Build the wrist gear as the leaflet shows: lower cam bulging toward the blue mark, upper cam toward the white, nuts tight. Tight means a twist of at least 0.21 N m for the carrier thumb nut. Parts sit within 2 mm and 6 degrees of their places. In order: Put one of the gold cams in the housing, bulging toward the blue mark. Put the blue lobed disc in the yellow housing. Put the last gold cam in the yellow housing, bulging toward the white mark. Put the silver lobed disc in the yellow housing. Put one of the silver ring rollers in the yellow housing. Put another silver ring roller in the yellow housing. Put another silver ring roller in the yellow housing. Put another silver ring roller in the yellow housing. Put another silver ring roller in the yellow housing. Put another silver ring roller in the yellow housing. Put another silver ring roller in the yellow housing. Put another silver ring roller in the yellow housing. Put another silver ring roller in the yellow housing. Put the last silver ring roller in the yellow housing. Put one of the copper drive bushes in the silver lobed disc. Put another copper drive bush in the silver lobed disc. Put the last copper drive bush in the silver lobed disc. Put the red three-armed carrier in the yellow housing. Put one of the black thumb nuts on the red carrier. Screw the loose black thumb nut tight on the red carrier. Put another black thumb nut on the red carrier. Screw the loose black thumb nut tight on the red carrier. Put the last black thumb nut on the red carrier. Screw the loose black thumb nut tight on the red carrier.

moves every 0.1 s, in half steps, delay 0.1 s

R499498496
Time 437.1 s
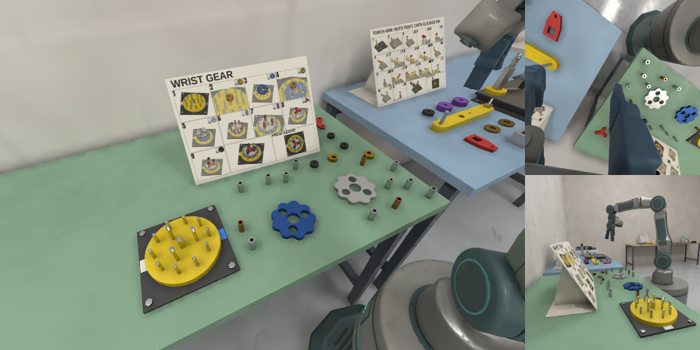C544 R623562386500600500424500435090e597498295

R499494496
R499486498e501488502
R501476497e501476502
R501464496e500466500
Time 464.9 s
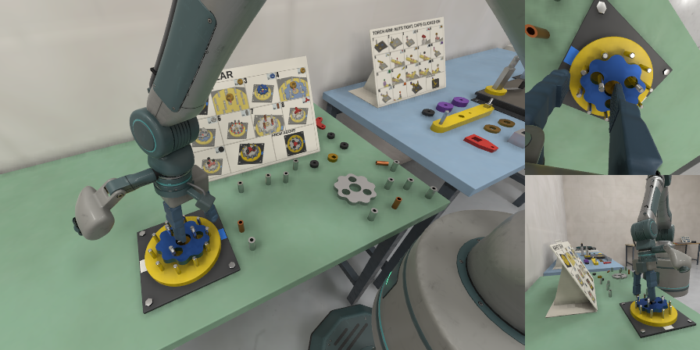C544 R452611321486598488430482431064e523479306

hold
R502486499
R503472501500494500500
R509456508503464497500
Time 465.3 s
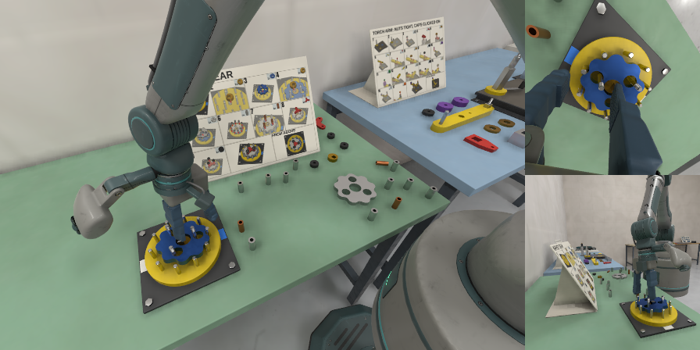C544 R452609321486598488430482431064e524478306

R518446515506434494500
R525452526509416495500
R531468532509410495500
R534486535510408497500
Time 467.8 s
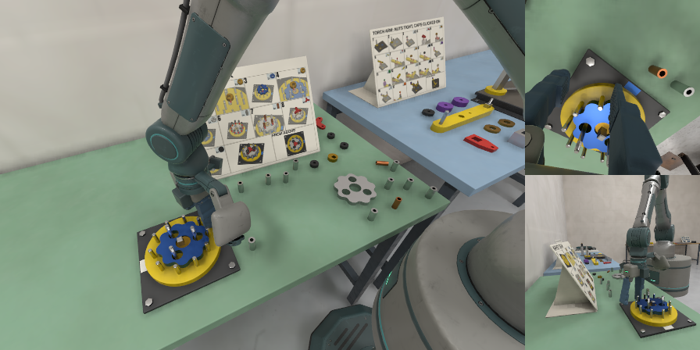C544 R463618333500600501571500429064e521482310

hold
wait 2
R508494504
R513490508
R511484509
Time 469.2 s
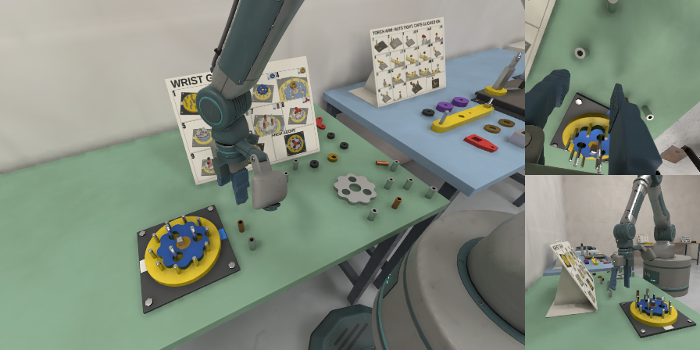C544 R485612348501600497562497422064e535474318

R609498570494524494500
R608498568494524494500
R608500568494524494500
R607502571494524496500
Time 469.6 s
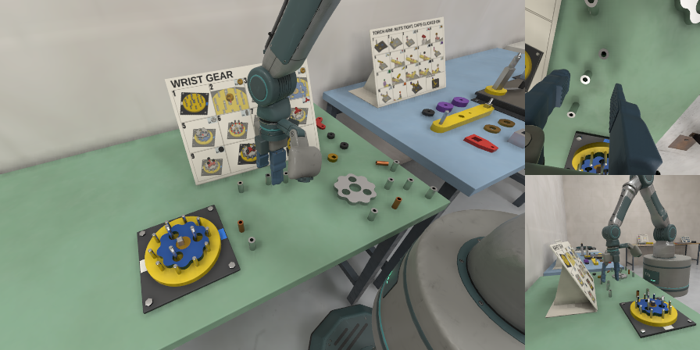C544 R509612364503600491547491412064e546472329

R607504571494524496500
R606506569494524496500
R604508568494520496500
R598510563497516497500
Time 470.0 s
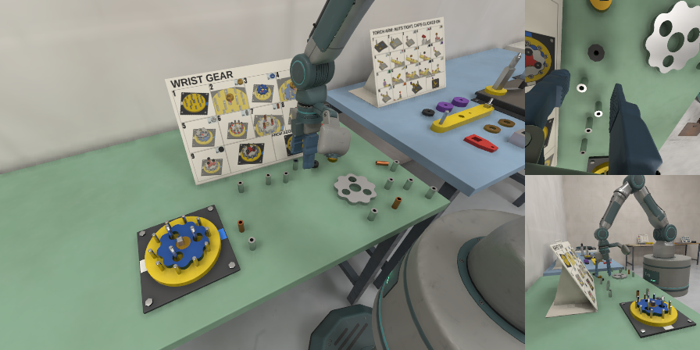C544 R532613379503599485530485406064e558473340

R587512556497514497500
R566514542497510497500
R543516528499506498500
R521510512501502497500
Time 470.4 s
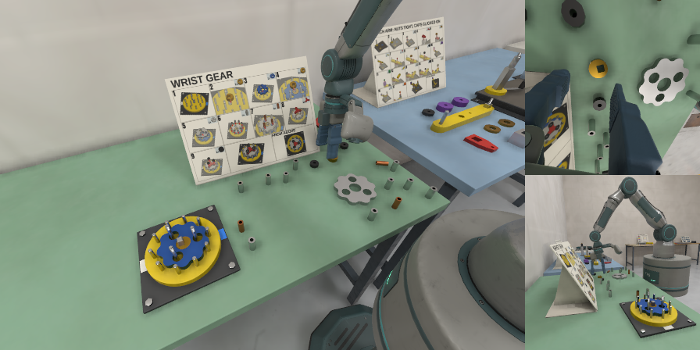C544 R550616391502598481520481404064e568477349

R507502502
hold
R499498498
hold
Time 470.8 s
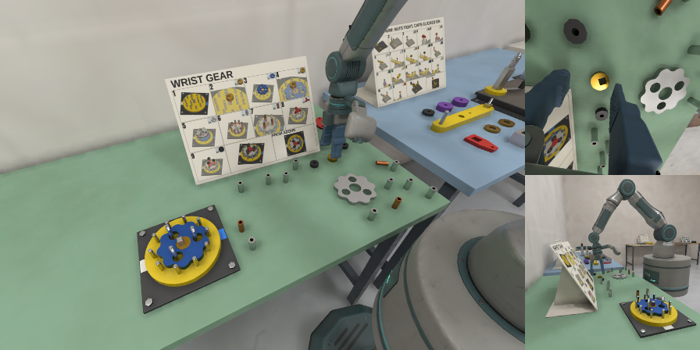C544 R553618393503598482518481404064e569478351

hold
R499498496
hold
R499498496
hold
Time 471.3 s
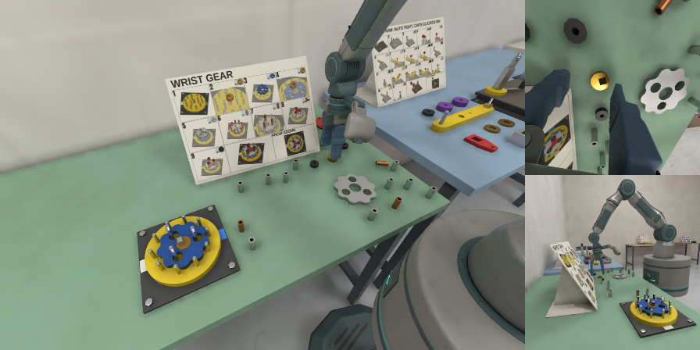C544 R553618393503598482519481404064e569478351

hold
R499512498500500500478
R501524497
R501526502
R499518504
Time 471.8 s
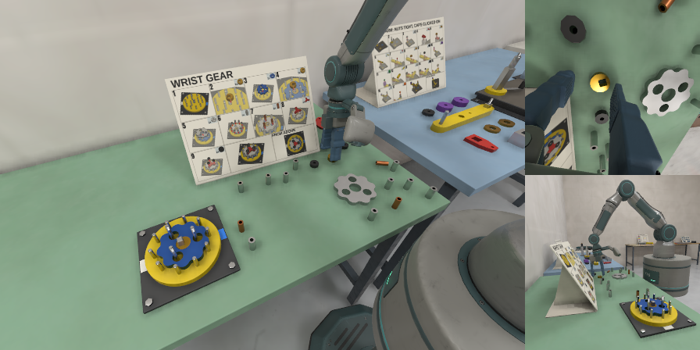C544 R553621393503598481519481404048e568480353

hold
hold
R501500496500500500484
hold
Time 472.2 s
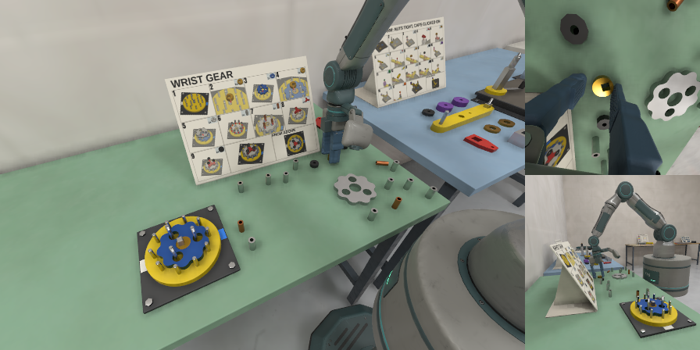C544 R553623393503598482519482403042e568482354

hold
R499498498
hold
R499498498500500500494
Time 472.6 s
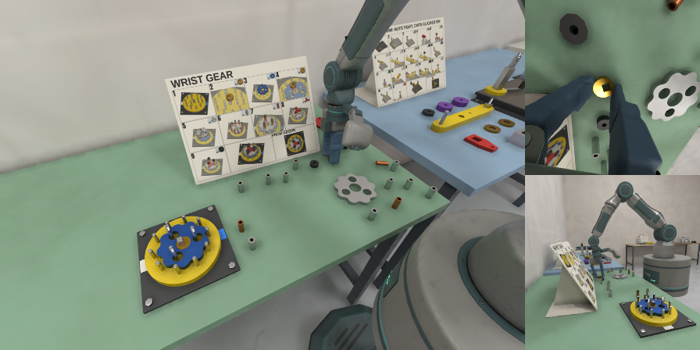C544 R553623393503598482519481404030e568482354

hold
hold
R493482492502498499500
R484464484502494499500
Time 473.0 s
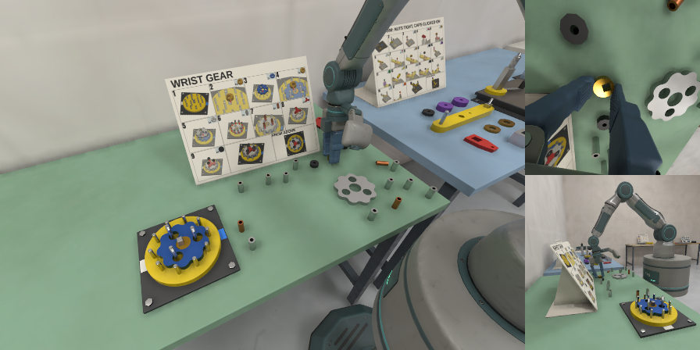C544 R553623393503598481519481404030e568482354

R464456467500488500500
R443458453500484500500
R426462440500478500500
R417464430498474501500
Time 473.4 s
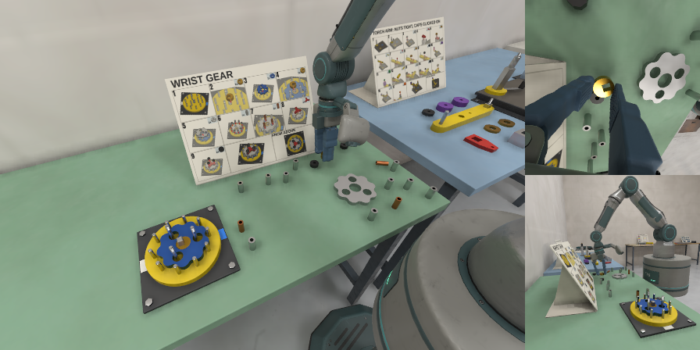C544 R543615386506598483528482406030e564476347

R414470427498470501500
R412474427499466503500
R412476427499464503500
R413478425498462501500
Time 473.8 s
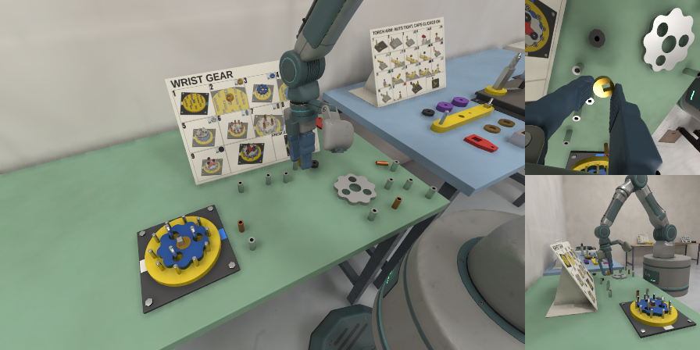C544 R524609371509598484550482415030e555471335

R412480427498460501500
R412482427498460501500
R412482429499458503500
R412484429501458502500
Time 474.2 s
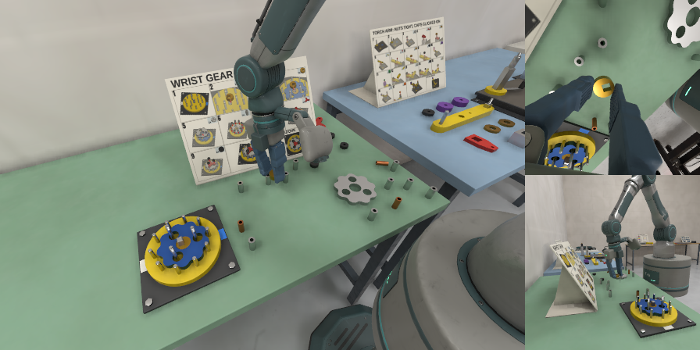C544 R505605355515598488573481434030e544470324

R410484430501460502500
R410486430498462501500
R411488432498462501500
R411490432499464503500
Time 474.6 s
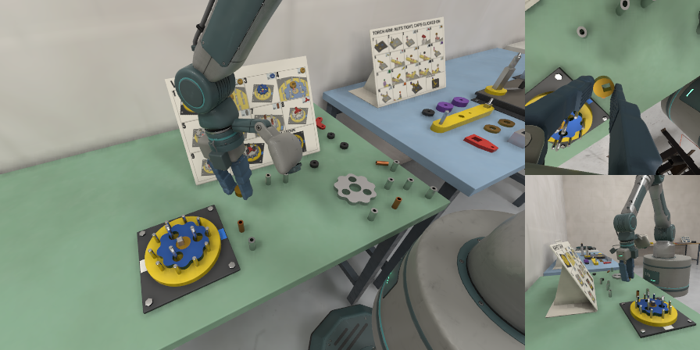C544 R485602340518598493589481459030e535472314

R410490430499468503500
R413492431498470501500
R419496438498476501500
R428500445499482503500
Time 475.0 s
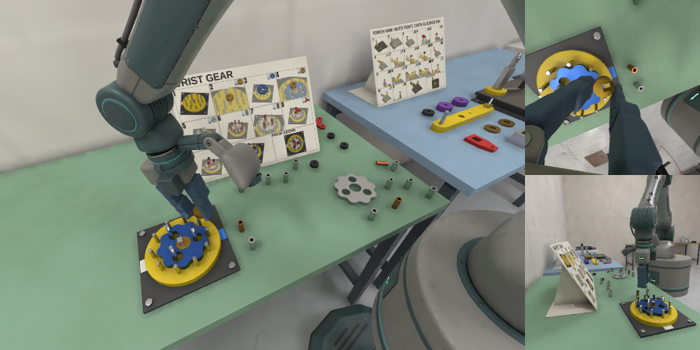C544 R465601325520598497596480482030e524478305

R447504458499486503500
R466508471501490502500
R483506487
R496500495
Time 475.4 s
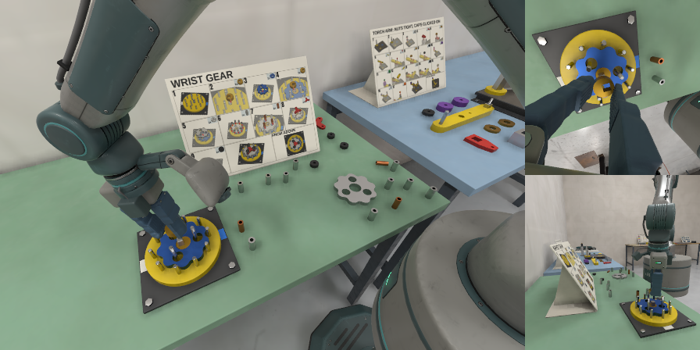C544 R454602317519598499598481491030e517484300

hold
hold
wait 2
R504496501
R505496503
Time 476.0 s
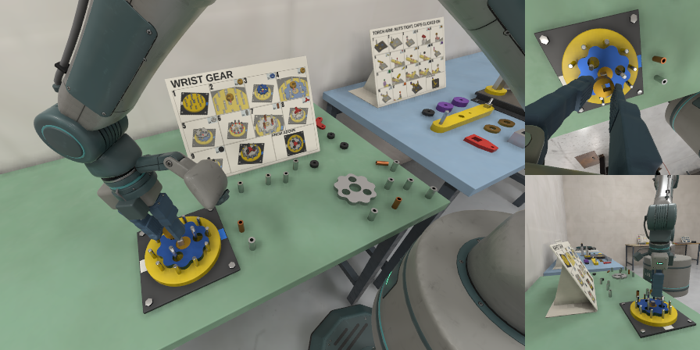C544 R453602317519598499598481491030e517484299

hold
hold
hold
R504508499
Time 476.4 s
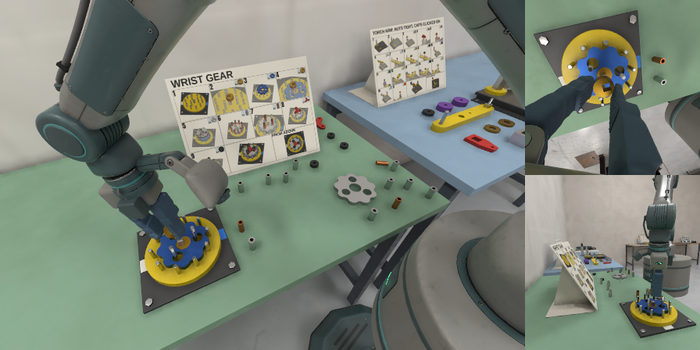C544 R454602317519598499598481491030e517484300

R504520501
R504528501
R503526501
R502518499
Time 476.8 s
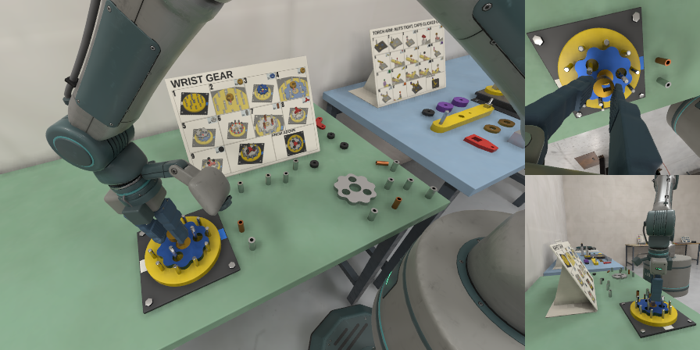C544 R454607317519598499598481491030e515486300

R502510499
R504506499
R504506499
hold
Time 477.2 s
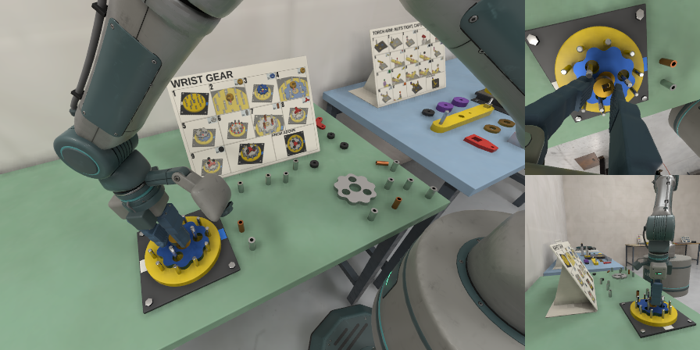C544 R454610317519598499598481491030e514488300

hold
hold
R503502501
R503508501
R502510499
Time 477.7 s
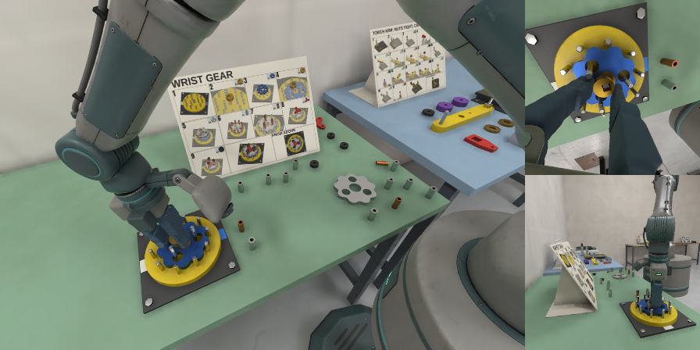C544 R454611317519598499598481491030e513488300

R502510499
R503508501
R503504501
hold
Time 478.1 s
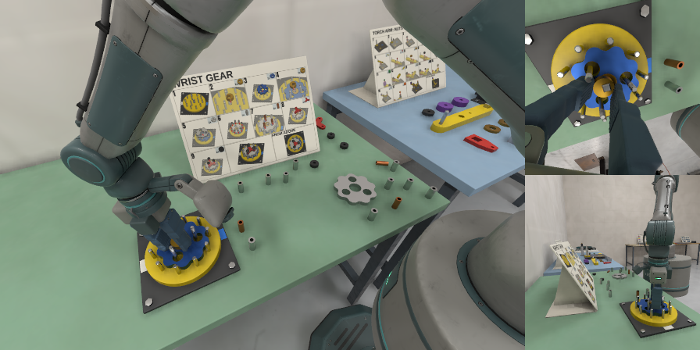C544 R454614317519598499598481491030e512490301

hold
hold
R502498499501502502515
R502498499501502502510
R503498501500500500500
